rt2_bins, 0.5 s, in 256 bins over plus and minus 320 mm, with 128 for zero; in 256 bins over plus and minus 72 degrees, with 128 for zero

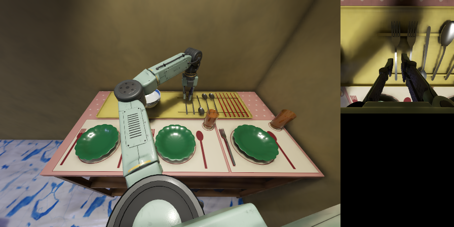R 770 -266 72, 0 0 -100, -25 -97 0, 20. Base. Head -14 47. Camera 233 -19 533, 66 -16 -73, -24 -97 0

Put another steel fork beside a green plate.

0 127 130 119 128 128 128 213 128 128 128 128 128
